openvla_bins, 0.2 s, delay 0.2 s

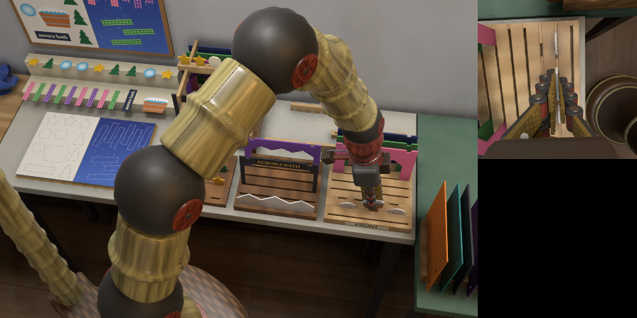R 305 96 1285, 26 60 76, -18 80 -57, 2. Base. Camera 1172, -6 -59 -81

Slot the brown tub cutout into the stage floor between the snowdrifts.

131 128 128 129 118 135 0 128 128 128
